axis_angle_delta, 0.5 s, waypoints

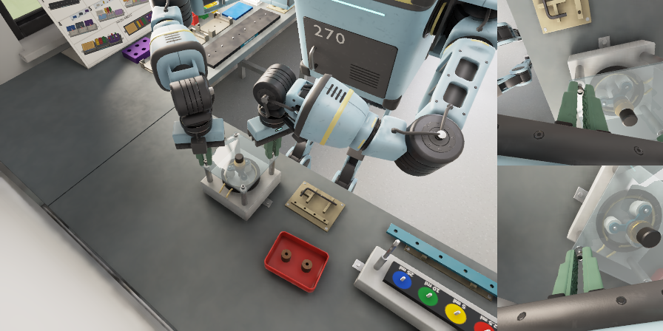R 552 -131 142, 0 0 -100, -65 76 0, 9. L 434 -9 143, 0 0 -100, 90 -44 0, 9. Base. Camera 872 272 781, -46 -38 -80, -60 80 -3

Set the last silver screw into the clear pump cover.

right position: 0.0 0.0 -0.4; gripper: 0.0
left position: -0.1 0.0 -0.5; rotation: 0.11 0.50 0.86 0.5; gripper: 0.0
base: 0.0 0.0 0.0
